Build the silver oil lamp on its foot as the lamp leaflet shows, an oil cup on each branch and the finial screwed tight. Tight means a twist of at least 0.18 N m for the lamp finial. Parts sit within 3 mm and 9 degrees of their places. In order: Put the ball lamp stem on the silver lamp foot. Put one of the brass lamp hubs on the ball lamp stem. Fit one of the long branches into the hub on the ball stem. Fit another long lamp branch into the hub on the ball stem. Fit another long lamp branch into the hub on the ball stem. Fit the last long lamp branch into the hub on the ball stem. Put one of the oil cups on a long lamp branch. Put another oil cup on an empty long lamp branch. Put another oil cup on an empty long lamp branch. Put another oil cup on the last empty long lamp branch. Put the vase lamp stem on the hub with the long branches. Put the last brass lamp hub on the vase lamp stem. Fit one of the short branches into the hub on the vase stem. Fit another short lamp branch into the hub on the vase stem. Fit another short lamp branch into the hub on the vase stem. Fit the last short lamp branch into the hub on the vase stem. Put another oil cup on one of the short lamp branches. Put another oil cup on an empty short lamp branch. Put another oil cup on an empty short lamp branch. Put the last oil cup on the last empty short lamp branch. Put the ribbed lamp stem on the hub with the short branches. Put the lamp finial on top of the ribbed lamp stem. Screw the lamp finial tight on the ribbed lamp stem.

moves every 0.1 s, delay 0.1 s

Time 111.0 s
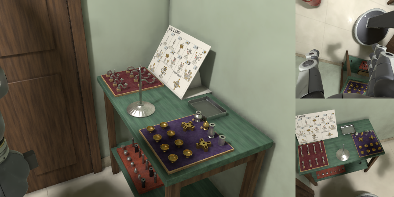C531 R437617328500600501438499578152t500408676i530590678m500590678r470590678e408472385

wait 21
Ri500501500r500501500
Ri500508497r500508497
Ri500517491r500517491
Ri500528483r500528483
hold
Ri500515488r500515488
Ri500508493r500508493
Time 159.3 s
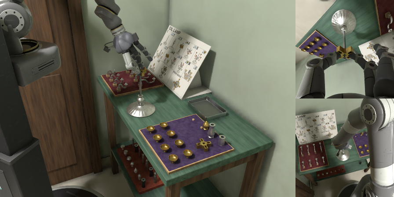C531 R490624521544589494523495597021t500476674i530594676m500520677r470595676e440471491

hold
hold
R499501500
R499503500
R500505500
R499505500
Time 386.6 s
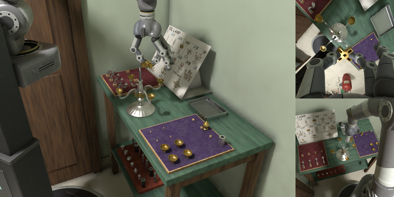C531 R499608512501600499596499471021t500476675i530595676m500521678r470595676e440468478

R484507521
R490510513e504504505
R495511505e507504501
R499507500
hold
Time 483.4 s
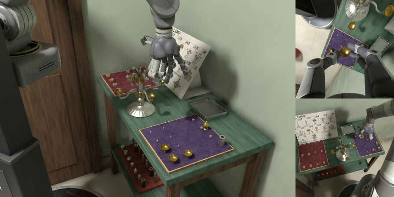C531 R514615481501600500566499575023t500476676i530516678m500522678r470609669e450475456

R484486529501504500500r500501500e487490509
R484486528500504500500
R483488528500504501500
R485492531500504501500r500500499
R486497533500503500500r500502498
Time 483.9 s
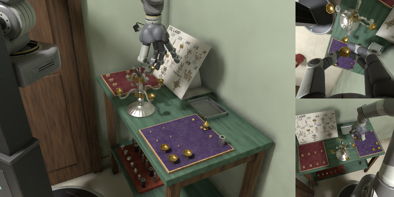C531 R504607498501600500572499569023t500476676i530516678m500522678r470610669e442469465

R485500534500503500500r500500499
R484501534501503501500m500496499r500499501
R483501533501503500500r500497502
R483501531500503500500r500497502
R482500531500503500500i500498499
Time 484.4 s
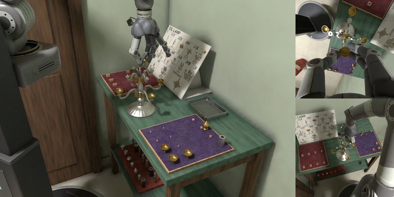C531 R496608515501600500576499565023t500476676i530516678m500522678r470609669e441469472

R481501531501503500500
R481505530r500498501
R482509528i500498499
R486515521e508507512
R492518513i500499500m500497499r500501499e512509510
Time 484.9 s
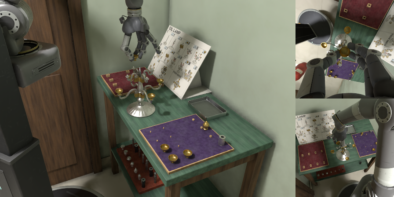C531 R486611532501600501578499562023t500476676i530516678m500522678r470606670e440469480

R496516505r500503499e510507507
R499511500500500500500r500503498e506505503
R500505499i500498499r500502499
R500501499
hold
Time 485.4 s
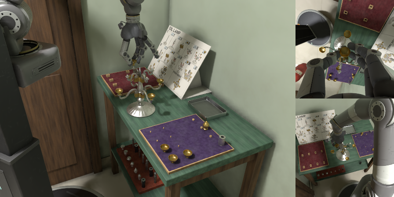C531 R485617533501600500578499562023t500476676i530516678m500522678r470609668e445473484

hold
hold
R500502500
R500503500
R500503500
R500503500
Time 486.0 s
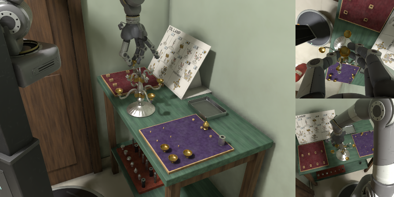C531 R485618533501600501578499562023t500476676i530516678m500522678r470610668e445473484

hold
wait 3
R500500501
hold
hold
hold
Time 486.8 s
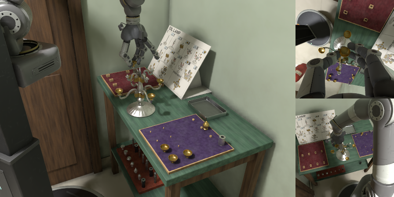C531 R485619534501600501578499562023t500476676i530516678m500522678r470610668e446474484

R500501500
hold
R500501500
hold
R500501499
R500502500
R500502500
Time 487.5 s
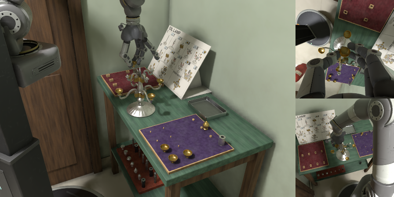C531 R485619533501600501578499562023t500476676i530516678m500522678r470610668e446474485

R500502500
hold
R500501500
R500501500
R500501500
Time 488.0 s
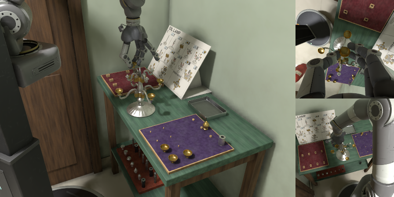C531 R485620533501600501578499562023t500476676i530516678m500522678r470610668e447474485

R501501500
R501501500
R500501500
R500501500
hold
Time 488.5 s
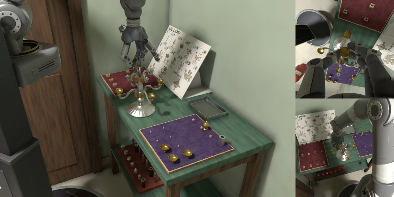C531 R485621533501600501578499562023t500476676i530516678m500522678r470610668e447475485

R500501500
hold
hold
hold
Rt500501500i500499500m500498500
Rt500499500i500499500m500499500
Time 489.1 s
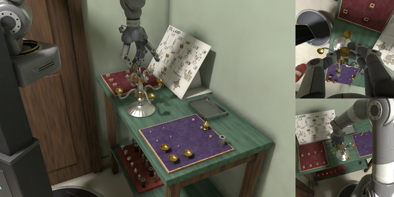C531 R485621533501600501578499562023t500476676i530516678m500522678r470610668e447475485

Rt500498500i500502500m500502500
Rt500497500i500503500m500503500
Rt500496500i500505500m500504500
Rt500493500i500512500m500508500r500504497
Rt500492500i500514500m500509500r500509493
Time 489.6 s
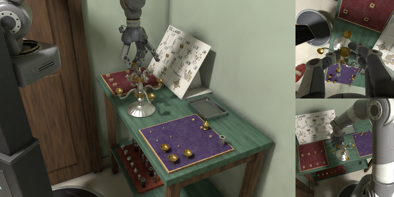C531 R485621533501600501578499562029t500472676i530519678m500524678r470610668e447475485

Rr500511492
Ri500506500r500509493
Rr500506495
Rr500504497
Ri500501500
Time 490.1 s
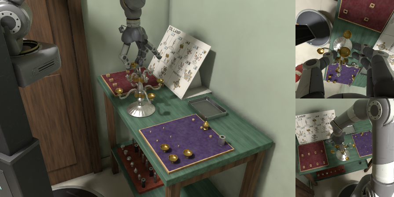C531 R485621533501600501578499562045t500465676i530533678m500533678r470622659e447475485

Rr500501499
hold
hold
R500491500r500504497
R500482498
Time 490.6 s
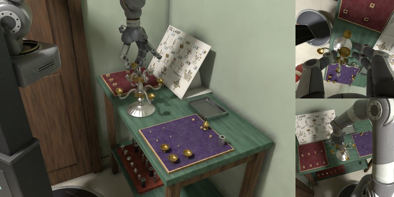C531 R485621533501600501578499562045t500465676i530533678m500533678r470621660e447475485

R501473493500499500500r500503497
R503471487499497500500
R509480475499495500500
R514492465500495501500
R517497462500495501500
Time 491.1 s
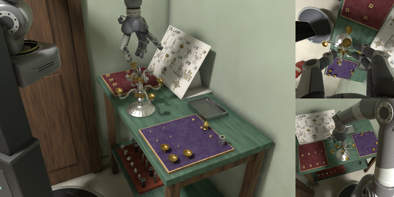C531 R488609525501600500575499567045t500465676i530534678m500533678r470625657e440468476

R518498463500494500500
R518501465500493500500
R519504465499493500500
R521506465499494500500e511505482
R522506466500494500500
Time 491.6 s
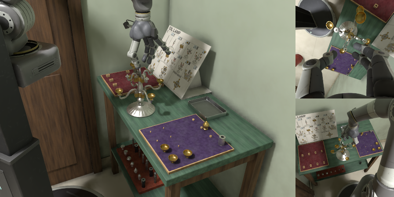C531 R497609507501600500567499574045t500465676i530534678m500533678r470625657e441468469

R522507467500493500500
R521508466499493500500
R520510466499494500500
R518513466500494499500
R516516466500494499500
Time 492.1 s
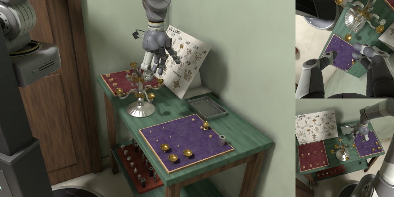C531 R508613488500600500557500582045t500465676i530534678m500533678r470625657e448473459

R515519467500495500500
R516520468500495500500
R516520469500495499500
R516520470500495499500
R517520471500495500500
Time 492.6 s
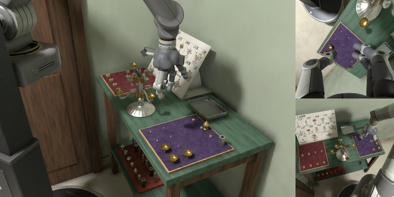C531 R518624470500600501548499588045t500465676i530534678m500533678r470625657e456481449

R518520471499495500500
R518521471499495499500
R516522471500495499500
R515523471500495499500e512523479
R515525470500495499500
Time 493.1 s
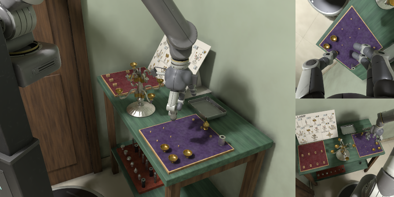C531 R527636453500600500539500592045t500465676i530534678m500533678r470625657e465492440

R515526470500495499500
R514527473500496499500
R513528476499496499500
R511527481
R508524487500498500500
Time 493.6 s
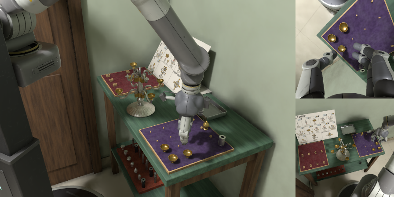C531 R535650438500600500530500595045t500465676i530534678m500533678r470625657e471507430

R504518494
R501513498
R500506501
hold
hold
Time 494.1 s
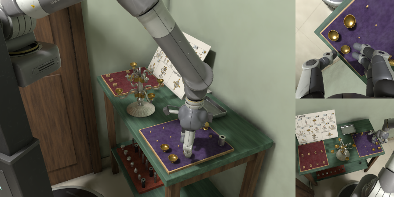C531 R537660434500600501528499596045t500465676i530534678m500533678r470625657e474515428

hold
R501502500
R501503500
R502505500500500499500
R502506500
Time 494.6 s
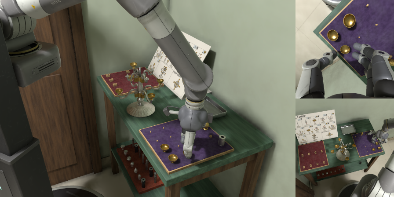C531 R538661434500600500528499596045t500465676i530534678m500533678r470625657e475516428

R502507501
R502508502
R501508502
R500507500
R500506499
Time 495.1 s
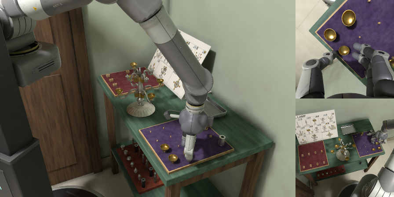C531 R539665435501600501528499596045t500465676i530534678m500533678r470625657e476519429

R500506500
R500504501
R500502501
hold
hold
Rt500504500i500496500m500495500
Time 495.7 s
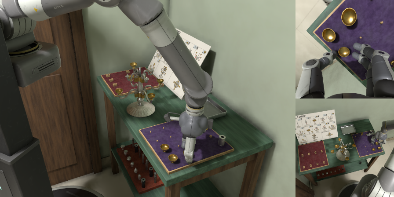C531 R539667435501600500528499596045t500465676i530534678m500533678r470625657e477521429

Rt500505500i500495500m500494500
Rt500505500i500495500m500494500
Rt500505500i500495500m500494500
Rt500505500i500495500m500494500
Rt500505500i500495500m500494500
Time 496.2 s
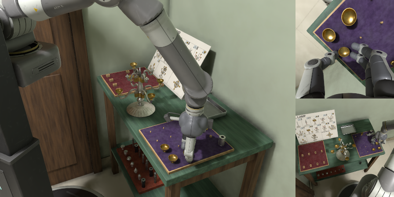C531 R539667435501600500528499596030t500471676i530526678m500525678r470625657e477521429

Rt500505500i500495500m500494500
Rt500505500i500495500m500494500
Rt500501500i500495500m500498500
Rt500499500i500495500m500499499
Ri500495500
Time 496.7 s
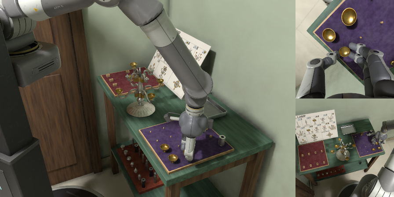C531 R539667435501600500528499596022t500475676i530520678m500520679r470625657e477521429

Ri500495500
Ri500495500
Rt500503499i500499500m500499500
Rt500506498i500498499m500497499r500497503
Rt500509497i500496498m500495498r500493506
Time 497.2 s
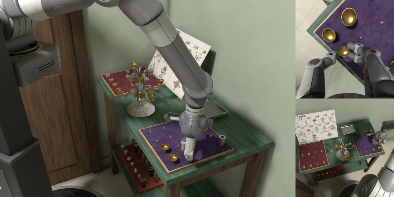C531 R539667435501600500528499596022t500474676i530516679m500520678r470625657e477521429

Rt500507498r500493506
Rt500505499i500497498m500496499r500492506
Rr500492506
Rr500492506
Rr500492505
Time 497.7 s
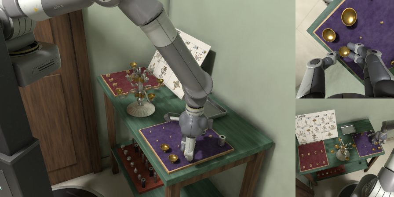C531 R539667435501600500528499596020t500476676i530516678m500519678r470614666e477521429

Rr500492505
Rr500492505
Rr500492504
hold
hold
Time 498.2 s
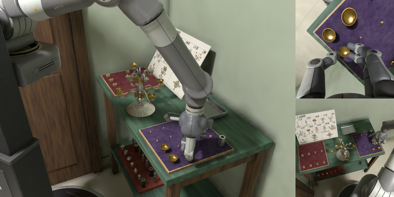C531 R539667435501600500528499596020t500476676i530516677m500519678r470601674e477521429

Rr500497501
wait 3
Rt500504499i500497499r500501500
R500498500t500503499m500497499r500503499
R500496500i500498500r500505498
R500494500t500502499r500506497
R500493500r500506497
R500492500m500498499r500505497
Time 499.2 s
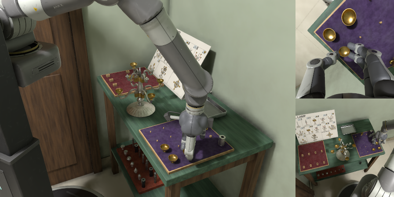C531 R539666435501600500528499596021t500475676i530516678m500519678r470602673e477520429

R499487500r500504497
R499481501500499500500r500504498
R499473502500498501500r500503498
R499467503500497501500
R494467508500495501500
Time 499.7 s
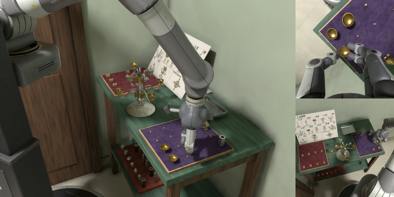C531 R538657435501600500527499596021t500475676i530516678m500519678r470609669e474513429

R488471514500493501500e486475501
R484473518500491500500
R483474519500490500500
R482474521500490501500t500503499m500497499r500499501
R482473522500490501500i500497499r500498501
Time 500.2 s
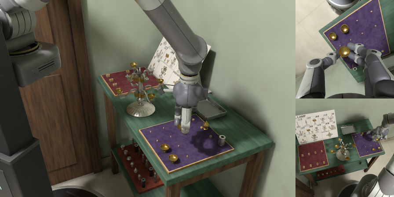C531 R532640443501600500513500599021t500475676i530516678m500519678r470609668e466499431

R482472523500490501500r500497502
R481473524501491501500
R480477524501490501500r500498501
R479481525500489501500
R479484527500488500500
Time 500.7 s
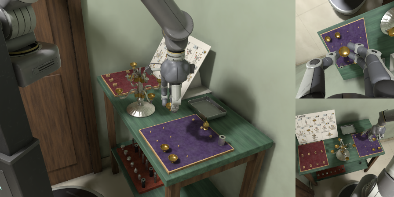C531 R522626455501600501493499600021t500475676i530516678m500519678r470606670e457485436

R479486528500488500500
R478486528500488501500i500498499r500501500
R478486527500488501500m500498500r500502499
R478487527501488501500t500502500r500503498
R478487527501487501500e487490506
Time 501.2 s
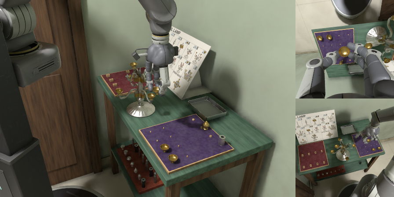C531 R510617470501600500471500596021t500475676i530516678m500519678r470606670e449476443

R478485527500487500500r500502499e486489507
R478484528500488500500t500503499
R479489530500490501500
R479496531500491501500
R481500531500492501500r500501500
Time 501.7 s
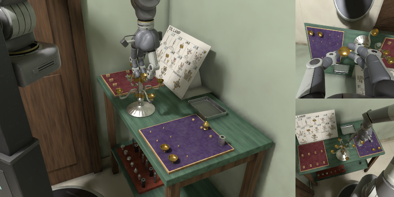C531 R498610486500600500449500586021t500475676i530515678m500519678r470609669e441470448

R480500532501492501500
R480499533501491500500
R480499531500492500500r500502498
R480502530500494500500
R480507529501495500500
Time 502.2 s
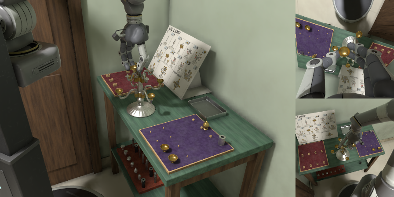C531 R486610505500600500435500576021t500475676i530516678m500519678r470611668e441468458

R484512524r500499500
R489514517500499501500
R495513509
R498511503
R499506501
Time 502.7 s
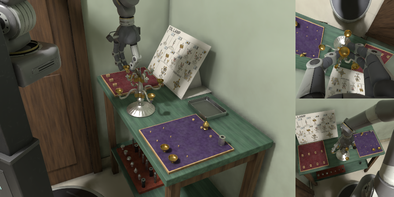C531 R480616515499600500433499574021t500475676i530516678m500519678r470610667e445471463

hold
hold
hold
R500501499
R500503500
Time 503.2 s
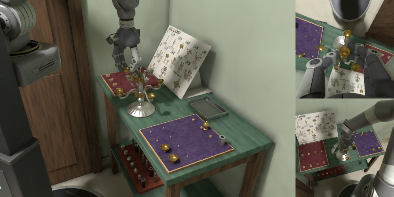C531 R480618515499600501433499574021t500475676i530516678m500519678r470610667e447472464

R500503501
R500502500
R500501500
hold
hold
hold
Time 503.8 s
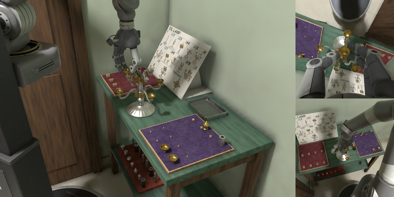C531 R480619515499600501433499574021t500475676i530516678m500519678r470610667e448472464

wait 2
R499501500
hold
R500501499
hold
R500501500
hold
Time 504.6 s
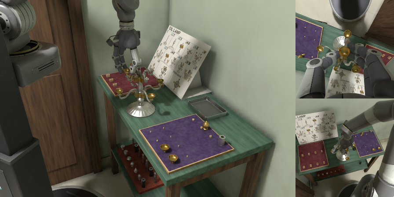C531 R479619515499600501433499574021t500475676i530516678m500519678r470610667e448472464

R500501500
R500501500e501502498
R500502500e502502498
Re501501499
R500501500
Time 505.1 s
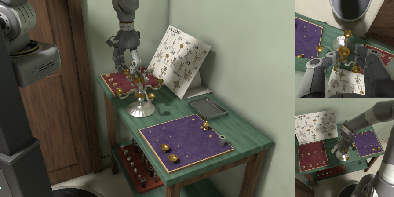C531 R479620515499600501433499574021t500475676i530516678m500519678r470610667e448473464

R500501500
R500501500
R500501500
R500502500
hold
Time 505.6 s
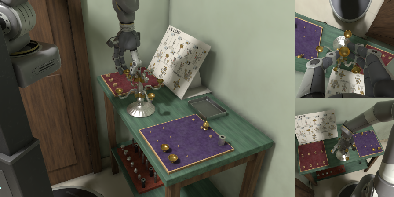C531 R480621515499600501433499574021t500475676i530516678m500519678r470610667e449473464

R500502500
hold
R499501500
hold
R500500500
